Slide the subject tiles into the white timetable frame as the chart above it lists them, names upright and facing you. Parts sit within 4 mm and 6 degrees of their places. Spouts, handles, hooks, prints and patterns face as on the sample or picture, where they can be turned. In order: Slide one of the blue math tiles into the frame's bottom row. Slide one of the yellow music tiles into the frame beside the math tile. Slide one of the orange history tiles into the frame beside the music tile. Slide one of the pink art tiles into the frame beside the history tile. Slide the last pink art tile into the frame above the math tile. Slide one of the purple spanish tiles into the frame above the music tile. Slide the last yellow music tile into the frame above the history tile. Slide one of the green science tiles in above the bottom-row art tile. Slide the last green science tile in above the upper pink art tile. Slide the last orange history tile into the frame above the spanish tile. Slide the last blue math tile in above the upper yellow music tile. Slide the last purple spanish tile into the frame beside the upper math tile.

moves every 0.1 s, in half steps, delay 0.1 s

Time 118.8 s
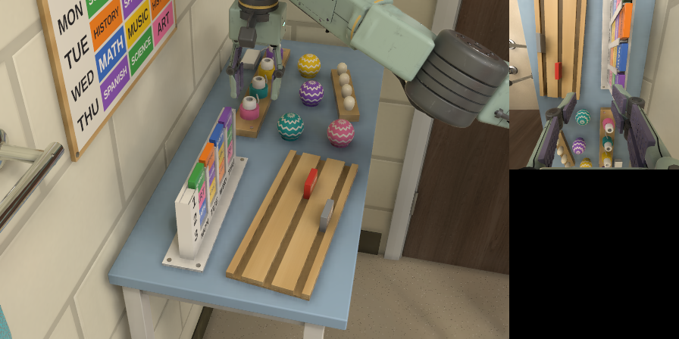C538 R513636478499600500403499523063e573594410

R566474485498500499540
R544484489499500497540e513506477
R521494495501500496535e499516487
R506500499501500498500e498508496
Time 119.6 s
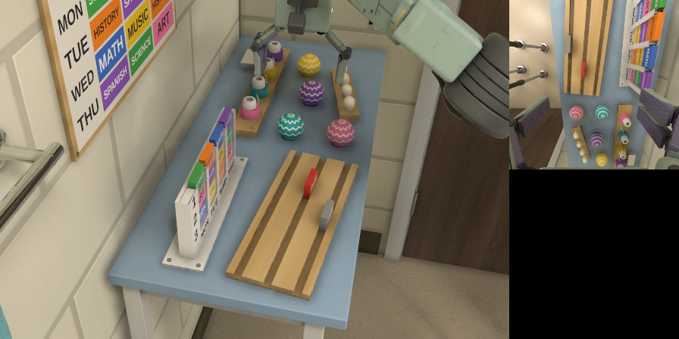C538 R526631475499600500403499523120e577593404

hold
hold
hold
hold
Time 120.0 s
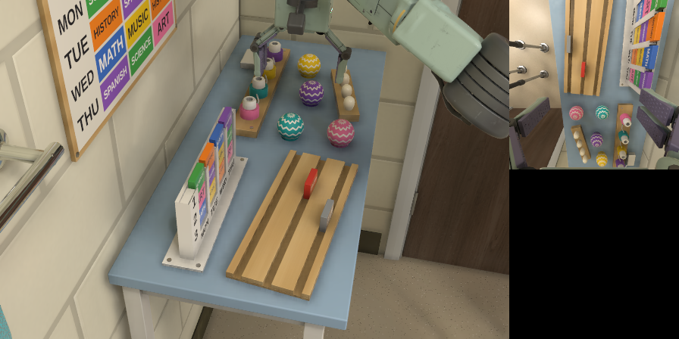C538 R526631475500600500403500523120e577593404

hold
hold
hold
hold
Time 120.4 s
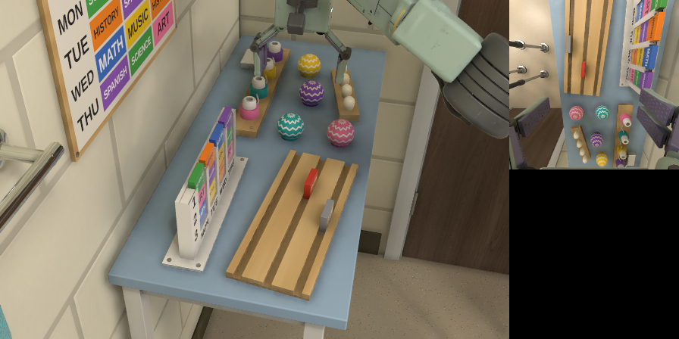C538 R526631475500600500403500523120e577593404

done
